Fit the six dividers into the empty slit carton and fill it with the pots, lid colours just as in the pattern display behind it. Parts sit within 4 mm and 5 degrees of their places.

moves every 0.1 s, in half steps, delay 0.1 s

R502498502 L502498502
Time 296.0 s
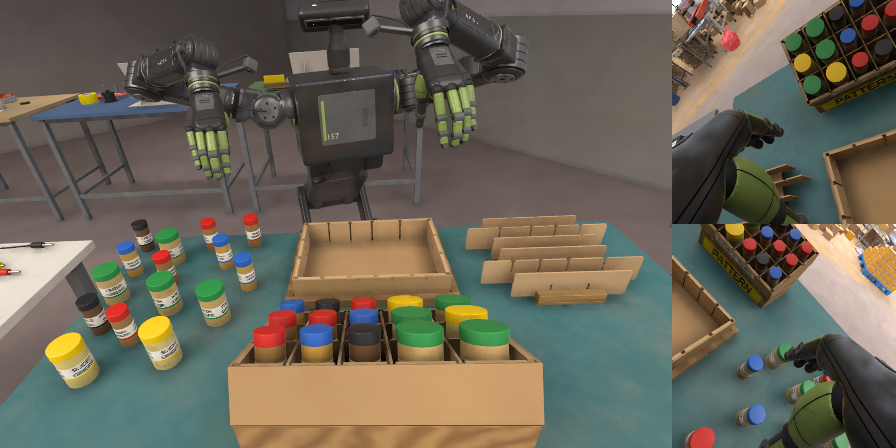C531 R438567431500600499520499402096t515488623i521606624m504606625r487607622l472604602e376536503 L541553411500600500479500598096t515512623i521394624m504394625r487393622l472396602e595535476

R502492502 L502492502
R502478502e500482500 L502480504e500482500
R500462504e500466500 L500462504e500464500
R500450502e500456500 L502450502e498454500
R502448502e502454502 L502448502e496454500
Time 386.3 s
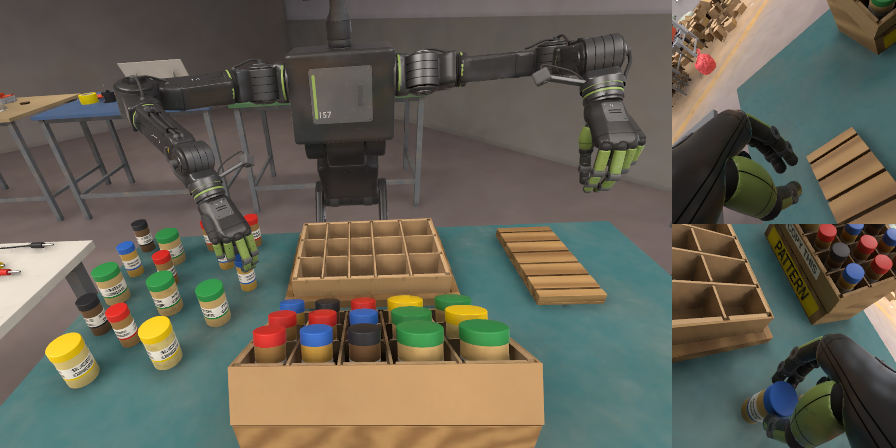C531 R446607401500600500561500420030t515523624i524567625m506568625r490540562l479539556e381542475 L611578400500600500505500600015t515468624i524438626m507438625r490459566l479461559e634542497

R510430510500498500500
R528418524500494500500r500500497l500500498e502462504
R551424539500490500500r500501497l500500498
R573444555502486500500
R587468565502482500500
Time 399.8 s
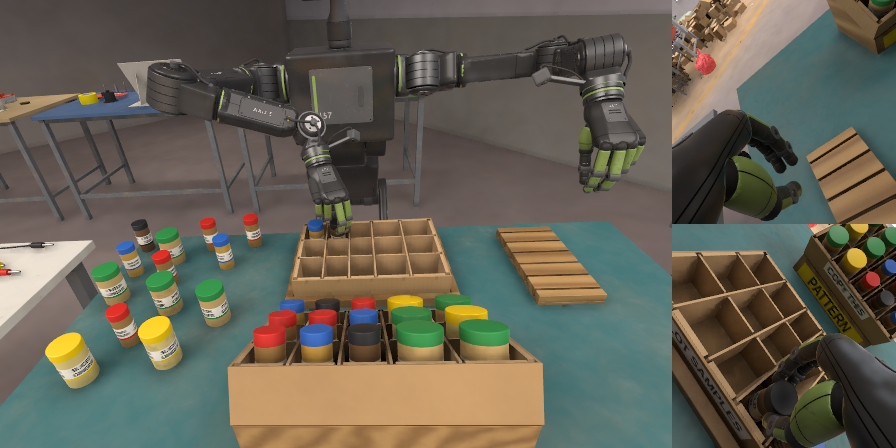C531 R495609430499600499538500407029t516524624i524568625m507568625r490543556l478542551e414533448 L611578400500600500505500600015t515468624i524438626m507438625r490459566l479461559e634542496

R498498500
hold
Rt500506499i499497499m500498499
Rt499500500i500499500m500499500
Rt500498500i500502500m500502500
Rt500496500i500504500m500504500
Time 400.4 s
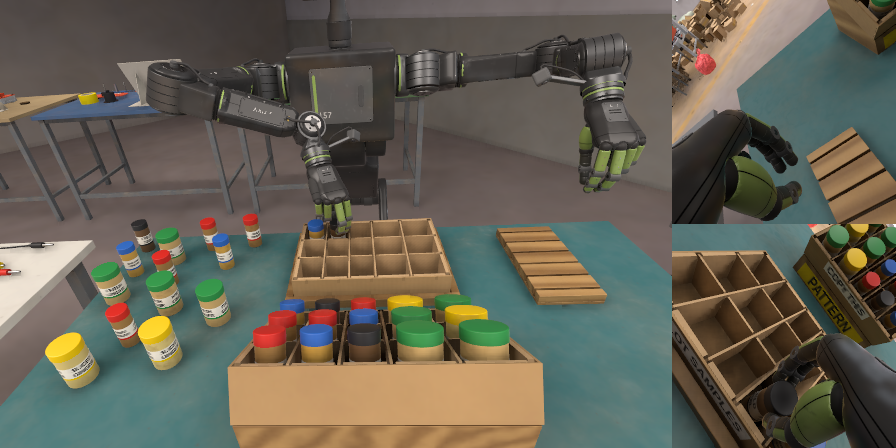C531 R495609430499600499538500407032t515522625i524569626m507569625r490543556l478542551e413533448 L611578400500600500505500600015t515468624i524438626m507438625r490459566l479461559e634542496

Rt500496500i500505500m500505500
Ri500504500m500503500
Rt500499500r500500503l500500503
Rr500499504l500499504
R498484502m500501500r500496505l501497506
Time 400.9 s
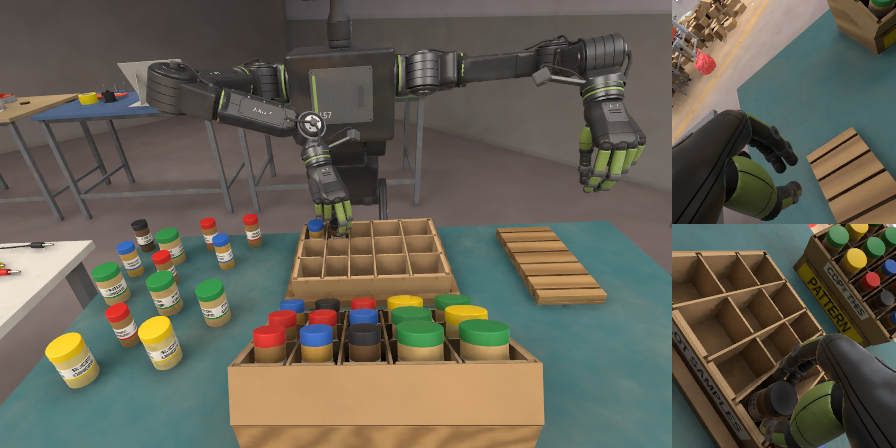C531 R495609430499600499538500407040t515519625i524574625m507573625r490543558l478542552e413533448 L611578400500600500505500600015t515468624i524438626m507438625r490459566l479461559e634542496

R498456502r500498505l500498503
R494444502500498500500r500500504
R486452502500494500500r500501503l500500502
R464470503500484500500r500500502e451474533
R434484503500472498500
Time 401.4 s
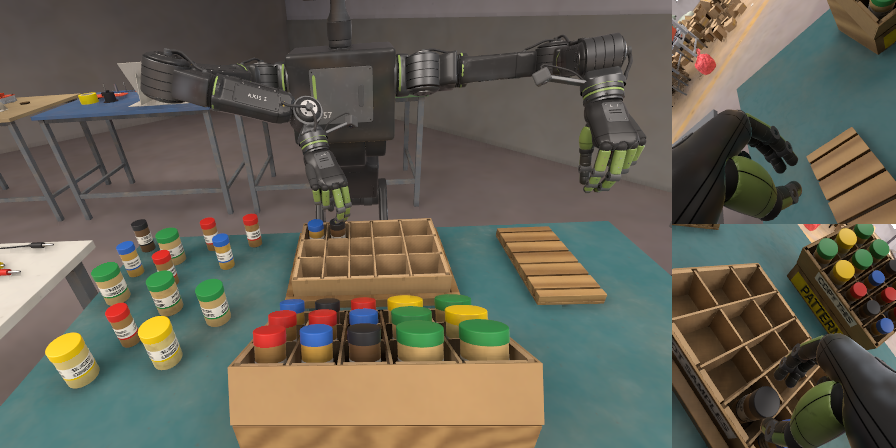C531 R493599430499600499541500409040t515519625i524574625m507574625r490541564l478540557e407526453 L611578400500600500505500600015t515468624i524438626m507438625r490459566l479461559e634542497

R406494506502462498500r500499501l501500501
R390498512502454500500e388500604
R388498518502452500500r500500501e406492612
R400498526500456500500l500499501e424500607
R408498528500460500500e434526601
